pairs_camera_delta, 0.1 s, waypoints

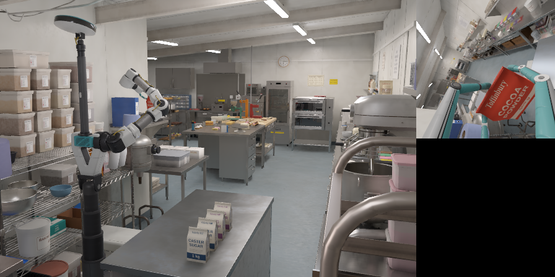R -402 -337 2993, 63 23 74, -23 97 -10, 95, tips 0 9 193, 62 31 200, -74 39 200. Base. Camera 1199, 0 -99 -16

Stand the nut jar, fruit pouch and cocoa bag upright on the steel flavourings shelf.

position x=+7 y=-11 z=-4 rotation rx=+0.0 ry=+2.8 rz=+0.5 grip=-14 thumb thumb_x=+0 thumb_y=+1 thumb_z=+0 index index_x=-48 index_y=-9 index_z=-4 middle middle_x=+47 middle_y=-13 middle_z=+2 | base forward=+0 left=+0 turn_left=+0.0
